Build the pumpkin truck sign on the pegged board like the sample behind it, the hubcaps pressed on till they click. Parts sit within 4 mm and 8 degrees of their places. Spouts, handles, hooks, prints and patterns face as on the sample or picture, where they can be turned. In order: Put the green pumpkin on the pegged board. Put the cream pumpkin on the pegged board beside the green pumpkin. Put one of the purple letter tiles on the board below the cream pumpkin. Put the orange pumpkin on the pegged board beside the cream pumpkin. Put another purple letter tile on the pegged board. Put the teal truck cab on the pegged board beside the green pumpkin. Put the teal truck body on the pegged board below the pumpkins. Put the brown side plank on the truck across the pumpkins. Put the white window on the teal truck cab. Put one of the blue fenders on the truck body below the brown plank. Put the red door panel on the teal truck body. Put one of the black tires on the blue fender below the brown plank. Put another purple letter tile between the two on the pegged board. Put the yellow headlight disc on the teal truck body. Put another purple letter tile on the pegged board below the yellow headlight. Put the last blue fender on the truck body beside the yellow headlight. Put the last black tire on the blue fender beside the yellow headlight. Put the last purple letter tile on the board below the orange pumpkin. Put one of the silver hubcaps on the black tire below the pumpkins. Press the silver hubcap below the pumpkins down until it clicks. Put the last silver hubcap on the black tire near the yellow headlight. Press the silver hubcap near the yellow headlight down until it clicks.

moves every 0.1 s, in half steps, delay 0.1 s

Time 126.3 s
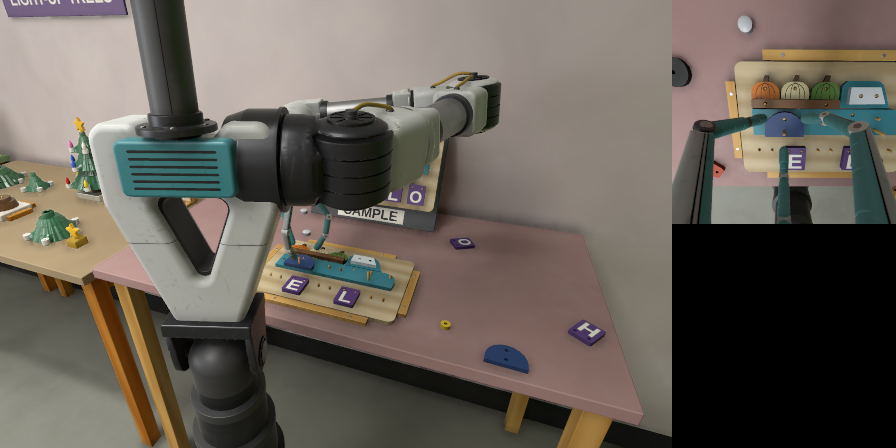C528 R479619450500600500563500422059t500464699i531518699m469518700e566538445

R498470497
R497484499
hold
hold
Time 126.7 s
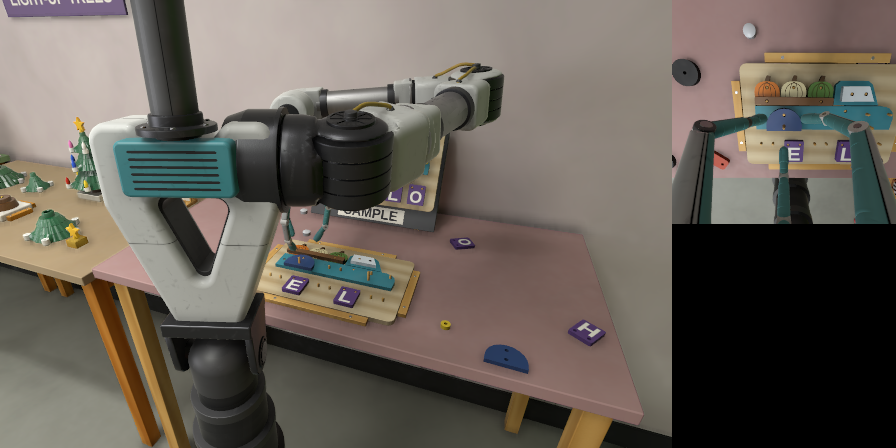C528 R479614450500600500563500422059t500464699i531518699m469518700e566534445

hold
B499504499
B495514496
B490527491
R488496496 B485539487
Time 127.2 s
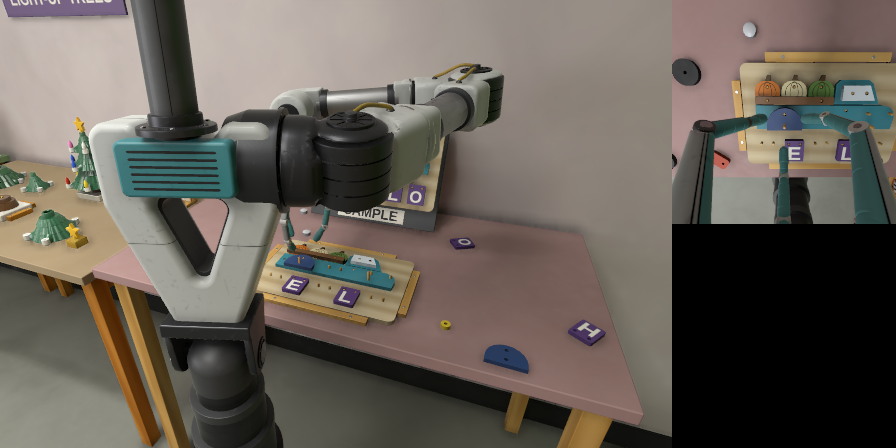C528 R478614449500600500562500422059t500464699i531518699m469518700e564534444

B481549484
B479554482
B479555481
B480550482
